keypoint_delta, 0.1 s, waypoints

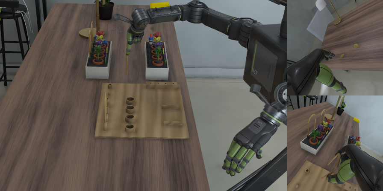R -49 804 1877, -20 98 -1, -1 1 100, 45, tips 15 7 124, 15 89 125, 6 45 63, -10 43 56, -22 42 51. L 301 750 979, 0 100 0, 87 0 49, 96, tips 15 12 123, 21 -106 124, 4 -106 125, -13 -107 122, -28 -104 102. Base. Camera 1008, 1 49 87, 100 -3 0

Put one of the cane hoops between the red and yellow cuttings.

R533492599500501517500500485t499511499i501490500m500499500r500499500l501500500 L500500499 B500499500
